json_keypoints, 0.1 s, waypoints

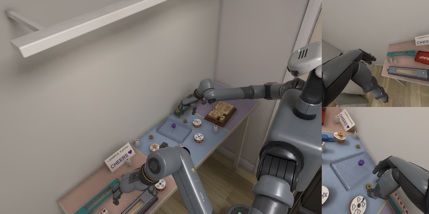R 596 -210 118, 0 -1 -100, 95 31 -1, 48, tips 17 15 124, 26 79 125, 6 79 125, -13 40 67. L 438 456 362, 0 0 -100, -87 -50 0, 96, tips 17 13 122, 29 -106 123, 6 -107 125, -18 -107 121. Base. Camera 108 711 1077, 45 -60 -66, -84 -54 -8
{"right": {"points": [596.4, -208.9, 238.5, 563.8, -220.5, 118.7, 628.4, -199.6, 118.3], "thumb": [16.9, 14.7, 123.6], "index": [26.5, 79.0, 124.5], "middle": [5.6, 79.1, 124.5], "ring": [-13.1, 40.1, 66.5]}, "left": {"points": [438.3, 455.7, 482.0, 388.2, 427.1, 361.9, 488.7, 484.9, 362.2], "thumb": [16.9, 12.7, 122.0], "index": [29.1, -106.0, 123.5], "middle": [5.6, -106.9, 124.6], "ring": [-18.0, -107.0, 121.0]}, "base": [0.0, 0.0, 0.000]}

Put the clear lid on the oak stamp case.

{"right": {"points": [610.8, -185.7, 237.6, 580.0, -198.0, 117.5, 643.2, -173.8, 117.8], "thumb": [17.0, 14.9, 123.6], "index": [26.3, 79.3, 124.5], "middle": [5.6, 79.2, 124.5], "ring": [-13.3, 40.0, 66.7]}, "left": {"points": [438.0, 455.9, 481.9, 387.8, 427.2, 361.8, 488.4, 485.0, 362.0]}}
